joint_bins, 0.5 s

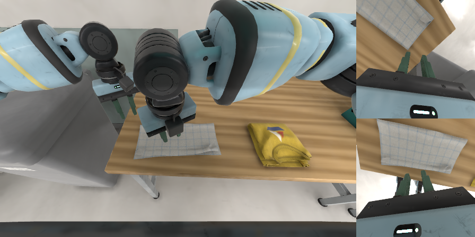R joints 139 11 -91 109 100 -89 73, 406 19 118, 10 -2 -99, 42 -91 6, 29. L joints 127 37 -84 99 102 -100 -87, 503 169 103, -14 -4 -99, -49 87 4, 29. Torso joints 311. Base. Head 0 50. Camera 221 0 408, 64 0 -77, 0 -100 0

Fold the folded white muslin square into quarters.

120 72 112 79 114 136 201 60 115 119 123 119 122 135 62 60 129 128 128 128 128 128
